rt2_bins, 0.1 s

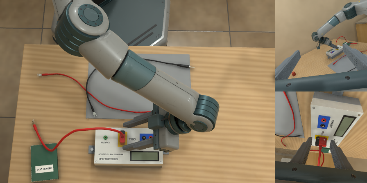R 660 -428 863, -42 -51 -75, 77 -64 0, 54. L 559 78 1101, 37 -92 -7, -92 -36 -16, 128. Camera 912 -635 1997, -28 25 -93, 63 77 2

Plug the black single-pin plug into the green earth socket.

0 131 137 136 137 121 126 148 128 128 128 128 128 128 0
